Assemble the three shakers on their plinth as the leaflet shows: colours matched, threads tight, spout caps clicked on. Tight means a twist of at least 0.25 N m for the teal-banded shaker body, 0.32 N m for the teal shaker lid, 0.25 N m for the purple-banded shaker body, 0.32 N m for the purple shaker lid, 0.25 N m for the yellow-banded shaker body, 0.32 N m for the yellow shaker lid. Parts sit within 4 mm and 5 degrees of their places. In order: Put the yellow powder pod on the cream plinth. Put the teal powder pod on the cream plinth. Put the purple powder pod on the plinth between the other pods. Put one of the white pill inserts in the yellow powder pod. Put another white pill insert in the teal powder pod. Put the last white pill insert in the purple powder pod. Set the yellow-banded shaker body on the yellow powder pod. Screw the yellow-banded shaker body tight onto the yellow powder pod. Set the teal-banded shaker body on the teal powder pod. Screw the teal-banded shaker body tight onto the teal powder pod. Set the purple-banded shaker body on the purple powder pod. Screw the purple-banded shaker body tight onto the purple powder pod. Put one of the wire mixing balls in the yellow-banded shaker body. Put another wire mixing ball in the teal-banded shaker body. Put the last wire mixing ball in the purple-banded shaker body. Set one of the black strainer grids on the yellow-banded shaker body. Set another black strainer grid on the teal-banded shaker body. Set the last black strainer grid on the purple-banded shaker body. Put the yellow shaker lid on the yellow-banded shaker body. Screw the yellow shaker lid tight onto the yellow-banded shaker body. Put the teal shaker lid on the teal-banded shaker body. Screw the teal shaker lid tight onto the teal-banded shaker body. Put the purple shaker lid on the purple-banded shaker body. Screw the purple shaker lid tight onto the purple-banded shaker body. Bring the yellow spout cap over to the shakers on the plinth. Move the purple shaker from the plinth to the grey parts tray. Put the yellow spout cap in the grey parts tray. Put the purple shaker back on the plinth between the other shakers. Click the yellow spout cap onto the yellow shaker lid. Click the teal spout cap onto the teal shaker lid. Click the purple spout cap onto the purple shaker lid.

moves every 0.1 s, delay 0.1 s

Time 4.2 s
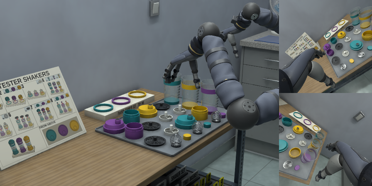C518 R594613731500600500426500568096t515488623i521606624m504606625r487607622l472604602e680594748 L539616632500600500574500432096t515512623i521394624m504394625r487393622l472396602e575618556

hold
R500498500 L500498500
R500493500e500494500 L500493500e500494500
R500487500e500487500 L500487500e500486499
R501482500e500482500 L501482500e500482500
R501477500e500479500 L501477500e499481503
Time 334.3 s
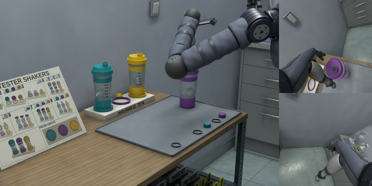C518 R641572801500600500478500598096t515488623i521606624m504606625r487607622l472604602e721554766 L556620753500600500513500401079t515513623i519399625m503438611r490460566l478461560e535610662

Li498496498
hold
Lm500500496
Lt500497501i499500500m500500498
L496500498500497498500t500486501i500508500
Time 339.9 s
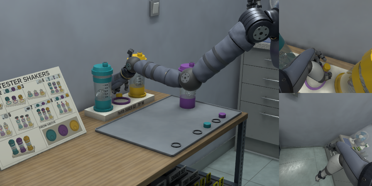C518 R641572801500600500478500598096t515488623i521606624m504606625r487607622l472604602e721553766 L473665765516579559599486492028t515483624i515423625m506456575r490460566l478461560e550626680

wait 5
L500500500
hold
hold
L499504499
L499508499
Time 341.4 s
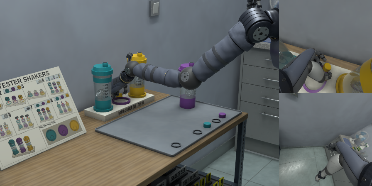C518 R641572801500600500478500598096t515488623i521606624m504606625r487607622l472604602e721553766 L473671765516579559599486492027t515482624i515424625m506456575r490460566l478461560e551626681

L501504500t500496500i500504500m500500499r500500499l500500499
Li500502500r500500499
Lt500501500i500502499
Lt500495500i500508499m500500499
Lt501490498i501512497m500500497r500500497l501500497
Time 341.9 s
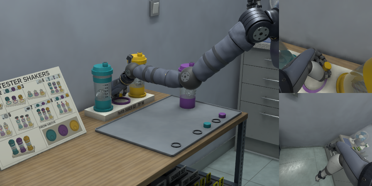C518 R641572801500600500478500598096t515488623i521606624m504606625r487607622l472604602e721553766 L473672765516579559599486492017t515477624i515432625m506456574r490460565l478461559e551627681

Lt499500500i500499500m500500501r500500501l501500500
Lt500496499i500502499m500500501r500500501
Lt501491498i501507498m500500498r500499498l500499499
L500498500500500499500t501488498i501511498r500500497l500500497
L500495500t501489498m500500497r500500497l501500497
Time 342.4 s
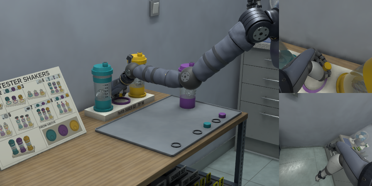C518 R641572801500600500478500598096t515488623i521606624m504606625r487607622l472604602e721553766 L473672765516579559599486492015t515475624i516433624m506456572r490459564l479460558e551626681

L500492499i501511498m500500497r500500497l501499498
L500491499t501488497i502512497m500500497l501499498
L500490500m500500497r500500497l500500498
L500489500m500500497r500499497l500500498
L500490500
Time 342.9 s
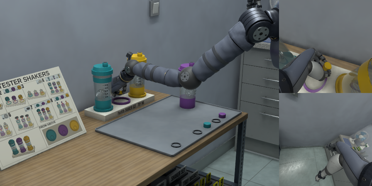C518 R641572801500600500478500598096t515488623i521606624m504606625r487607622l472604602e721553766 L473667765516579559599486492015t515475624i516433625m506456567r490460560l479460554e550626680

L500493500i501512497m500500497r500499498l500499498
L500496500
Lm500499498r499499498
hold
Lm500499499l500499499
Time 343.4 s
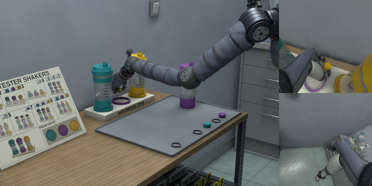C518 R641572801500600500478500598096t515488623i521606624m504606625r487607622l472604602e721553766 L473665765516579559599485492015t515475624i515433625m506455563r490458556l478458551e550626680

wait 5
L505496495
L511493490500499501500
L517490485
L521487482
L524485480e508512470
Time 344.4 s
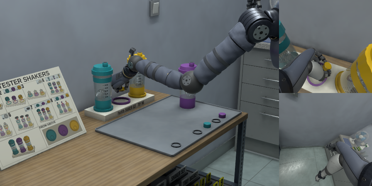C518 R641572801500600500478500598096t515488623i521606624m504606625r487607622l472604602e721553766 L478661760515579559599487493015t515475624i515433625m506455563r490458556l478458551e553631671

L526484478
L526484477
L526485477501501500500
L525490474502502501500
L523498471503503502500
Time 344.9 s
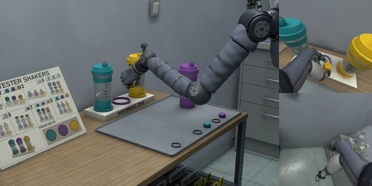C518 R641572801500600500478500598096t515488623i521606624m504606625r487607622l472604602e721553766 L492653747514579560599488493015t515475624i515433625m506455563r490458556l478458551e560637655

L520506469505505503500
L516513468507506504500
L514516467507506504500
L514516467507507504500
L515516467508507504500
